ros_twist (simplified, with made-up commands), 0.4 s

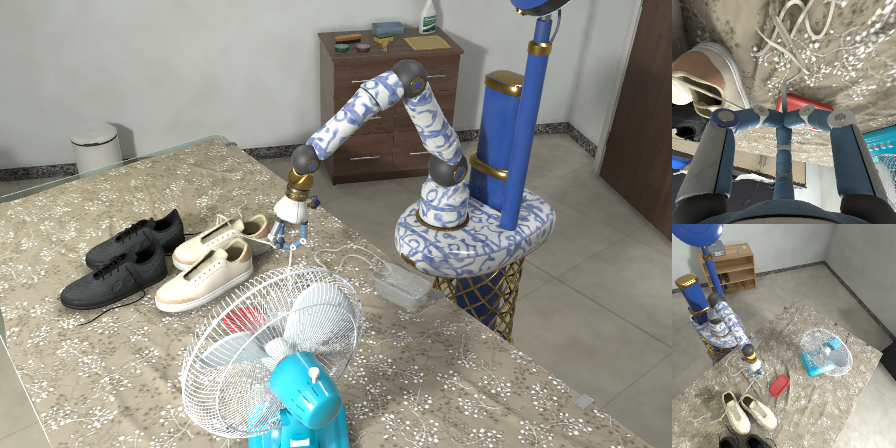R 581 -75 164, 30 -5 -95, 30 95 5, 0, tips 0 -8 133, 6 4 133, -7 4 133. Camera 1307 1118 1154, -50 -67 -55, -80 60 0

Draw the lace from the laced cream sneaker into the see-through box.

twist: {linear: {x: 0.040, y: 0.214, z: 0.101}, angular: {x: -0.01, y: -0.37, z: 0.28}}
gripper: {position: 0.000}
thumb: {thumb_x: 0.000, thumb_y: 0.000, thumb_z: 0.000}
index: {index_x: 0.000, index_y: 0.000, index_z: 0.000}
middle: {middle_x: 0.000, middle_y: 0.000, middle_z: 0.000}
